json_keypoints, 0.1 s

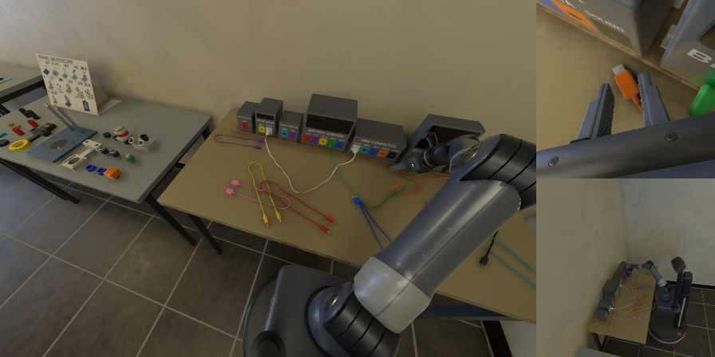R 653 -185 28, 36 34 -87, 69 -72 0, 28. Base. Camera 13 176 593, 58 19 -79, 31 -95 0
{"arm": {"points": [610.1, -225.5, 131.9, 636.6, -167.2, 27.7, 669.6, -201.9, 27.7]}, "base": [0.0, 0.0, 0.000]}

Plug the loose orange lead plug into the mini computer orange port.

{"arm": {"points": [610.5, -224.6, 123.0, 637.2, -166.4, 18.7, 670.2, -201.1, 18.8]}, "base": [0.0, -0.1, 0.000]}
